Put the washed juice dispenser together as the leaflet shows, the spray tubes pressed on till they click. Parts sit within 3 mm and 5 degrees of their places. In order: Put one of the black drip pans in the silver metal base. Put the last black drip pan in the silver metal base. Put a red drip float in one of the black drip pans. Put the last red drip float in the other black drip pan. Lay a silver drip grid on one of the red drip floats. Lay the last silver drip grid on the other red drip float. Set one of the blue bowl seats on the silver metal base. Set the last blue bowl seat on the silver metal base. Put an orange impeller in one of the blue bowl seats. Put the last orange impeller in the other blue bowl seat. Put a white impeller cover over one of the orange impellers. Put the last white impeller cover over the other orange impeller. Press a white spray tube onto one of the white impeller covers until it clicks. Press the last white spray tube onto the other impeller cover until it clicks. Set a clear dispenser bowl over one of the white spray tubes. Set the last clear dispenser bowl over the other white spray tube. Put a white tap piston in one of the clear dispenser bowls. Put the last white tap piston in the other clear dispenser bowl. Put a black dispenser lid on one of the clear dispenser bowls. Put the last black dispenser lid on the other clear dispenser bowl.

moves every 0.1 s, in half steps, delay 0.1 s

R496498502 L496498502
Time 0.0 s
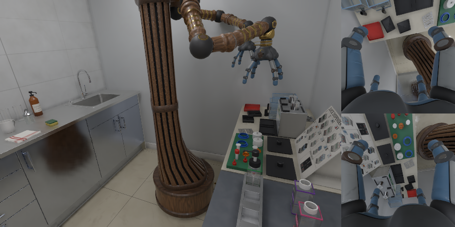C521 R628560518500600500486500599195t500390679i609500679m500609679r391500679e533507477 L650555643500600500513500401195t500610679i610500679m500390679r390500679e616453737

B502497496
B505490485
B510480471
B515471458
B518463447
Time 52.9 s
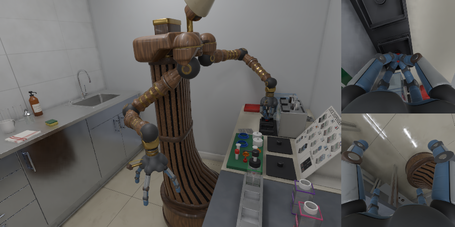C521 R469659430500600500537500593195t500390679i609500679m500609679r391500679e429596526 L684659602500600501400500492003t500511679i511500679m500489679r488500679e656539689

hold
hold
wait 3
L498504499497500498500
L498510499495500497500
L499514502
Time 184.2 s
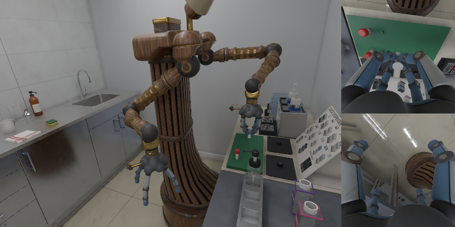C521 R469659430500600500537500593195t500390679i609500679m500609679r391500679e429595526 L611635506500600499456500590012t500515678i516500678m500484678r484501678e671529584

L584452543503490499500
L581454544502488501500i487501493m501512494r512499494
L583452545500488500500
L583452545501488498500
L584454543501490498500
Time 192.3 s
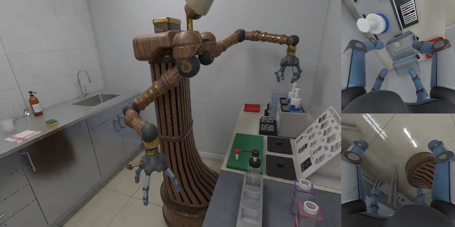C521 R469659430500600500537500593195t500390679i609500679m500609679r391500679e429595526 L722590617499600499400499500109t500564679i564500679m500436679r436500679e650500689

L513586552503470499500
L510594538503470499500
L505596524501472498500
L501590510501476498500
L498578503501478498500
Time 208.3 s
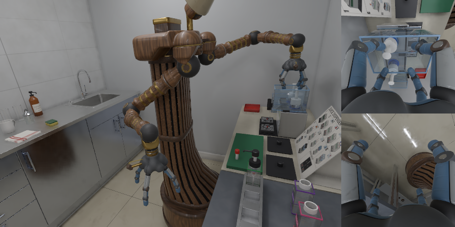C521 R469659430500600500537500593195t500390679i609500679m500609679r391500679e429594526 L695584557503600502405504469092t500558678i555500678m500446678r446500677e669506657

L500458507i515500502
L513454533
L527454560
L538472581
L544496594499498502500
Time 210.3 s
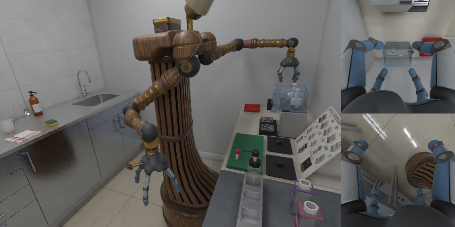C521 R469659430500600500537500593195t500390679i609500679m500609679r391500679e429595526 L737594640501600501405501468108t500564679i564500679m500436679r436500679e649519696

L537558575
L531570565
L527578553
L516578535
L508574518
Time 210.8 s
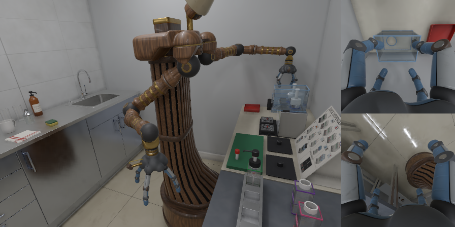C521 R469659431500600500537500593195t500390679i609500679m500609679r391500679e429595526 L747613661500600500406500467108t500564679i564500679m500436679r436500679e650530696

L503558507
L498538499
L497520498
L499510497
hold
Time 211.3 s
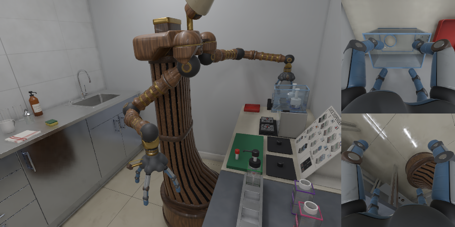C521 R469659430500600500537500593195t500390679i609500679m500609679r391500679e429594526 L749627664500600501406501467108t500564679i564500679m500436679r436500679e651538695

L498498499500500500500
hold
L497496498
L497498498
L498506496
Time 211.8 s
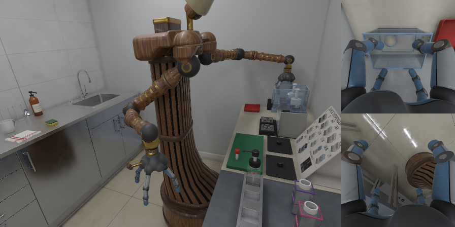C521 R469659431500600500537500593195t500390679i609500679m500609679r391500679e429594526 L749628663500600501406501467108t500564679i564500679m500436679r436500679e651539695

L496516495498500499500
L498524496
L497528498t500503500i503500500m500497500r497500500
L497522498t500509500i509500500m500492500r491500500
L498512499500500500500t500514500i514500500m500486500r486500500
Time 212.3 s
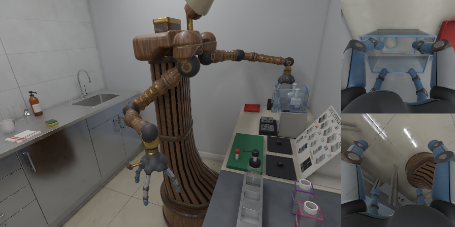C521 R469659431500600500537500593195t500390679i609500679m500609679r391500679e429595526 L749634663500600500406500467111t500565679i565500679m500435679r435500679e651542694

Lt500517500i517500500m500483500r482500500
Lt500513500i515500500m500481499r481500500
Lt500514500i516502500m498480499r480498500
Lt500516500i517503500m496480499r479496499
Lt500518499i518504499m494479498r478494498
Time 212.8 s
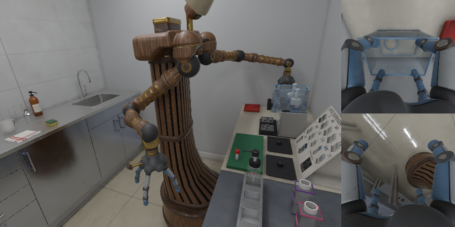C521 R469659430500600500537500593195t500390679i609500679m500609679r391500679e429594526 L749635663501600500406501467129t500574679i575497679m504425679r426504679e651543694

Lt500520498i519505498m494478497r476494497
Lt500522498i520506498m493477497r474493497
Lt500524497i522507497m492475497r473492496
Lt500526497i523508497m491474497r471491496
L496500500t500528496i525509496m491472496r469490495
L496492500t500529496i526509496m490471496r468490495
L493478500t500531496i528510496m489469495r466489494
L496468500t500531495i527511495m488469494r466487493
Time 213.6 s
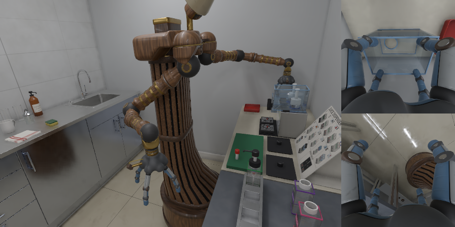C521 R469659430500600500537500593195t500390679i609500679m500609679r391500679e429595526 L749634663502600501405502467137t500578679i579496679m507422680r423509679e651542695

L498456499t500531495i528512495m487468494r465485493
L498438496t500532494i528512494m487467493r464483492
L495420497t500532494i529513494m486465493r462481492
L494402494t500532494i530514494m485464492r461479491
L491392488t500533493i531515493m485463491r460478490
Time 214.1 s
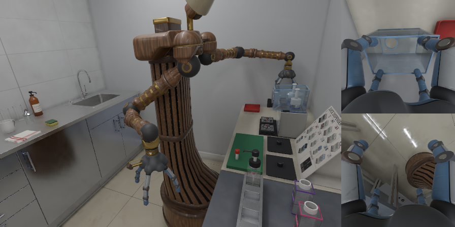C521 R469659430500600500537500593195t500390679i609500679m500609679r391500679e429594526 L748619663501600500406501467139t500580679i580496679m507422680r422512679e650535696

L488388481t500534493i532515493m484462491r458476490
L483392474t500535493i533516492m483461490r457475489
L479396464i534517492m482459490r456474488
L474398454t500536492i535518491m482458489r454473487
L470404445t500537492m481457489r453471487
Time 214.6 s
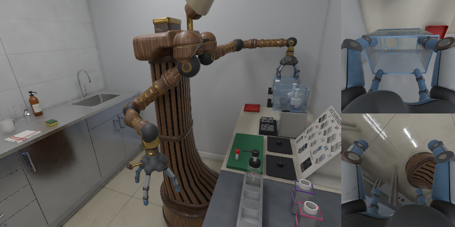C521 R469659431500600500537500593195t500390679i609500679m500609679r391500679e429594526 L745590655501600500406501467139t500580679i580495679m507422679r422511679e649519697

L467410438i536519491m480456488r452470486
L464418432t500538491i537520490m480455487r450469484
L460424427t500539491i538520489m479454486r449468483
L458430422i539521489m479453486r448467483
L455434420i540522488m478451485r447465482
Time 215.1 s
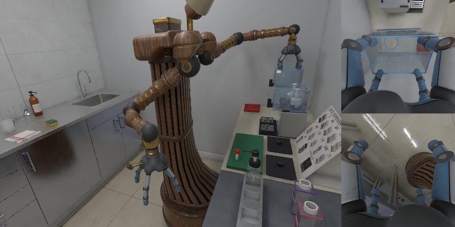C521 R469659431500600500537500593195t500390679i609500679m500609679r391500679e429594526 L734566635501600500406501467139t500580679i580496679m507422679r422511679e648503693

L455436420i541522488m477450485r447464482
L456436418499500502500t500540491i542523488m477449484
L454438417i543524487m476448483
L455438415i544524486r447464481
L453444414i545525486m475448483
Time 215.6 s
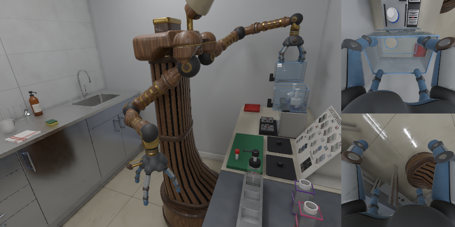C521 R469659430500600500537500593195t500390679i609500679m500609679r391500679e429594526 L723551614501600500406501467139t500580679i580496679m507422679r422512679e649494688

L453452414t500540490i545525485m474448482
L454474417t500541490i546526484m473448482
L458498426i547527483
L472528453i548527483m472448482
L487550478i549528482
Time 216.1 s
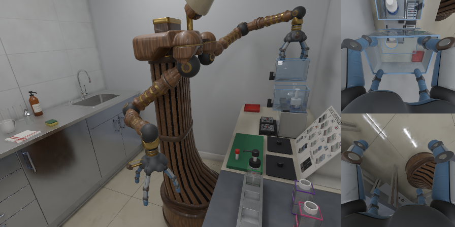C521 R469659430500600500537500593195t500390679i609500679m500609679r391500679e429594526 L712545592501600500406501467139t500580679i580496679m507422679r422512679e653488678

L496556495t500541490i550528482m471447482
L496552502i550529482m470447482
L498542503t500542490i551530481m469447482
L497532501
L497518501i551531481m468447482
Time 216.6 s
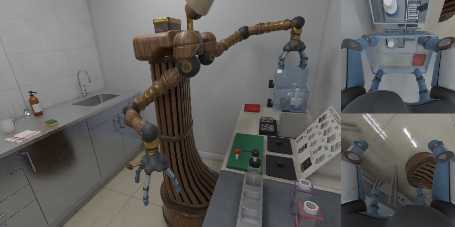C521 R469659430500600500537500593195t500390679i609500679m500609679r391500679e429594526 L711560591500600500406500467139t500580679i580496679m507422679r422512679e655495679

L497508501m468447481
Lt500543489i551532480
hold
hold
L495498497500502500500
L493504496503504499500
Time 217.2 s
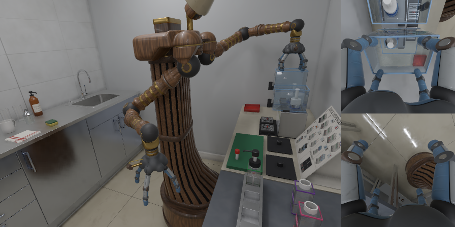C521 R469659430500600500537500593195t500390679i609500679m500609679r391500679e429594526 L711563591500600500406500467139t500581679i580496679m507422679r422512679e656497679

L495510497t500544489
L496514500
L496516500
L497518501
L497522501
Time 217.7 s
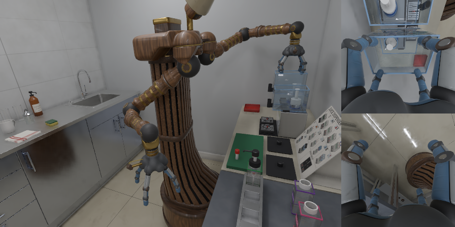C521 R469659430500600500537500593195t500390679i609500679m500609679r391500679e429594526 L711567590501600501405501468139t500581679i580496679m507422679r422512679e657498679

L497526501
L497532501
L497534501
L501528498501500503500
L505520496502500504500
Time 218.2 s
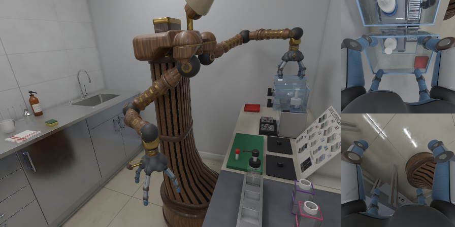C521 R469659430500600500537500593195t500390679i609500679m500609679r391500679e429594526 L711577590501600501405501468139t500581679i580496679m507422679r422512679e658503679

L506512494501500505500
L506506494501500505500
L504504498
L500502500
L493500503
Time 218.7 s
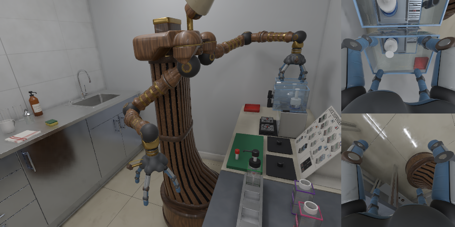C521 R469659430500600500537500593195t500390679i609500679m500609679r391500679e429594526 L713582589496600503405497468139t500581679i580496679m507422679r422512679e661506676

L488498505
L488498505499500497500
L489500503498502496500
L491500504498500496500
L493500503498500496500
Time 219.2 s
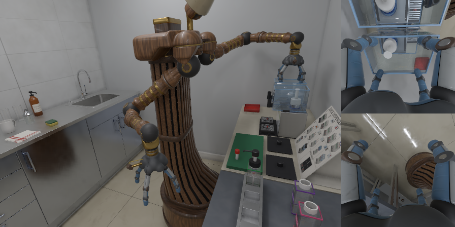C521 R469659430500600500537500593195t500390679i609500679m500609679r391500679e429594526 L711583590499600502405500469139t500581679i580496679m507422679r422512679e659506679

hold
hold
hold
hold
hold
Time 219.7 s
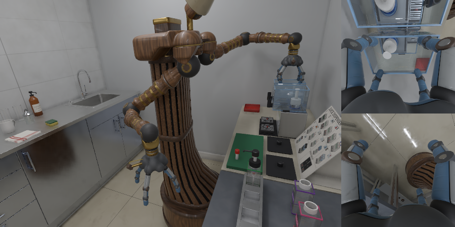C521 R469659430500600500537500593195t500390679i609500679m500609679r391500679e429594526 L711584590501600501405501469139t500581679i580496679m507422679r422512679e659507680

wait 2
L497496501
L495500501501500498500
L495504501
L497506501
L497506501
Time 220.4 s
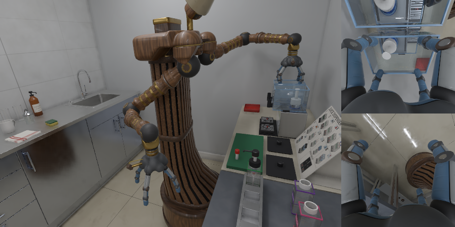C521 R469659430500600500537500593195t500390679i609500679m500609679r391500679e429594526 L710585590502600501405502469139t500581679i580496679m507422679r422512679e659507680

L497504501
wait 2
Lt500511499i508512499m484492499r491479499
L497500501t500498500i493506500m491507500r507485500
Lt500494500i489504500m492511500r510487500
Lt500491500i489504500m494512500r512490500
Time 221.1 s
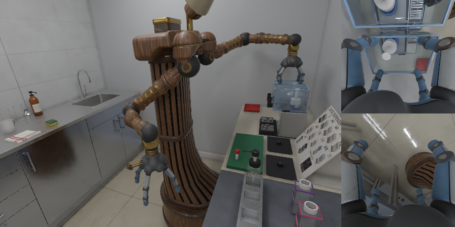C521 R469659430500600500537500593195t500390679i609500679m500609679r391500679e429595526 L711585590502600501405502469138t500581679i579497679m506423679r425509679e659507680

Lt500490500i488500500m499511500r505497500
Lt500490500i490499500m501505500r505500500
Lt500489500i495500500m500505500r505500500
Lt500495500i496500500
Lt500495500m500502500
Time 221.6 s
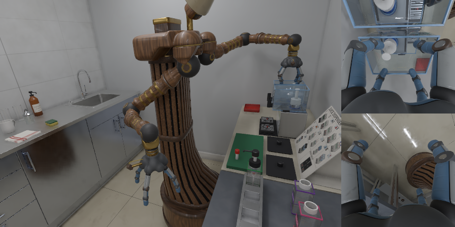C521 R469659430500600500537500593195t500390679i609500679m500609679r391500679e429595526 L710586590502600501405502469107t500564679i563500679m500438679r437500679e659508680

L497496501t500490498i484500497m500515497r514500497
L497484501t500498500i499500500m500501500r501500500
L497472501m500498500
L495466497498498499500
L490462489497496498500
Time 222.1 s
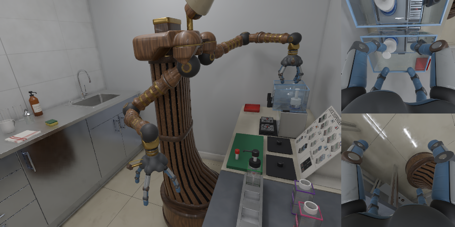C521 R469659430500600500537500593195t500390679i609500679m500609679r391500679e429594526 L710582590502600501405502469099t500560679i559500679m500442678r442500678e658505680

L472460469497496498500r498500500
L452462448494494499500
L439472431492494498500
L433482425492494498500e508478475
L431490424492492498500
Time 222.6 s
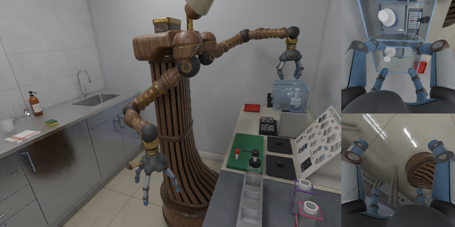C521 R469659430500600500537500593195t500390679i609500679m500609679r391500679e429594526 L699573577504600496407502464102t500561679i561500679m500440678r439500679e659499676

L431496424490492497500
L431500424490494497500
L431502424492494498500
L431502424491494499500
L431502424489494498500
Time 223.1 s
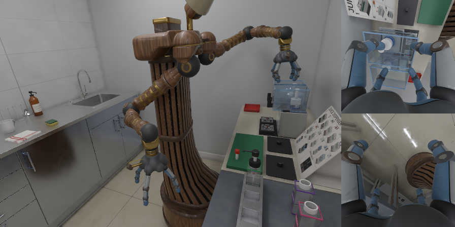C521 R469659430500600500537500593195t500390679i609500679m500609679r391500679e429594526 L683572557508599490410503457102t500561679i561500679m500440678r439500679e662496667

L431504424490494497500
L433506425490492497500
L433510425490492497500
L434516428490494497500e525522434
L438526433491494499500e532550435
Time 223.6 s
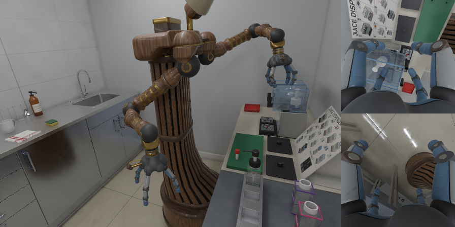C521 R469659430500600500537500593195t500390679i609500679m500609679r391500679e429594526 L664574535512598483413502450102t500561679i561500679m500440678r439500679e667493650

L446536442491494499500e524542435
L463536464492496498500
L480528486
L493516500
L498504503498500499500
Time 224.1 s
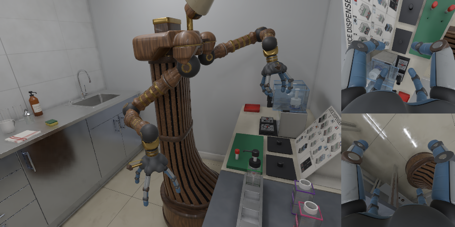C521 R469659430500600500537500593195t500390679i609500679m500609679r391500679e429594526 L652584521515596478416500446102t500561679i561500679m500440678r439500679e673502636

hold
hold
L501498503
hold
L500500504
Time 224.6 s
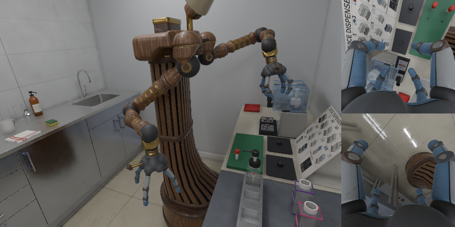C521 R469659430500600500537500593195t500390679i609500679m500609679r391500679e429594526 L652584521515596477416500446102t500561679i561500679m500440678r439500679e673502636

L501500505
hold
hold
hold
B498498499
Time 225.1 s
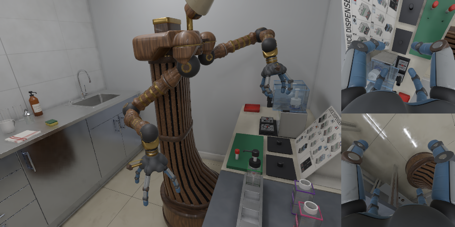C521 R469659430500600500537500593195t500390679i609500679m500609679r391500679e429594526 L653584522515596477416500446102t500561679i561500679m500440678r439500679e673502636

B492492496
B483483493
B474475489
B466468486
B460463484
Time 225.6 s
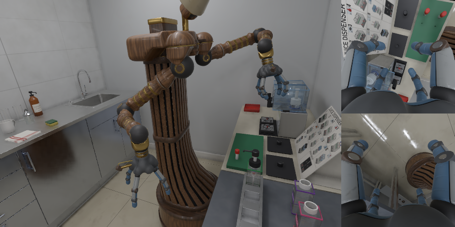C521 R454659428499600500539500592195t500390679i609500679m500609679r391500679e419594525 L640584514514596476414500449102t500561679i561500679m500440678r439500679e665502630

B457459482
B456458481
B456459481
B458461482
B462464484
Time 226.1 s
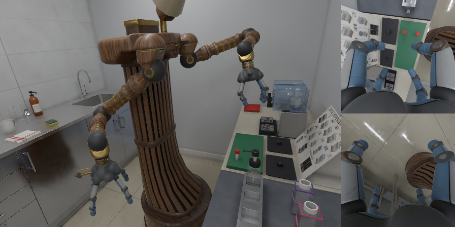C521 R412659421500600500546500589195t500390679i609500679m500609679r391500679e386594520 L604584494513596476411501455102t500561679i561500679m500440678r439500679e638502608

B468469486
B475476489
B484485493
B493493497
hold
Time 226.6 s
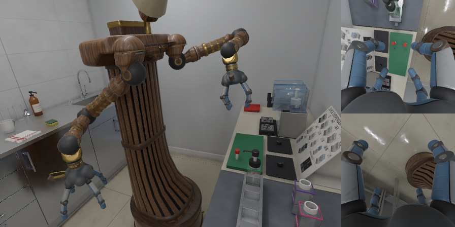C521 R387659418501600500549500587195t500390679i609500679m500609679r391500679e362594519 L581584484512596475409501459102t500561679i561500679m500440678r439500679e618502594

hold
hold
hold
hold
hold
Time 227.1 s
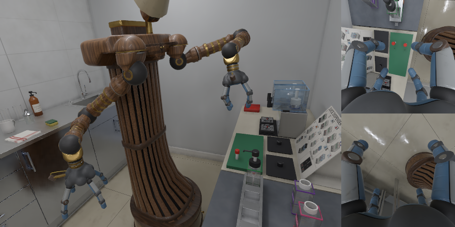C521 R388659418500600500549500587195t500390679i609500679m500609679r391500679e362594519 L582584483512596475409500459102t500561679i561500679m500440678r439500679e619502594

hold
hold
hold
L498494503
L498488503
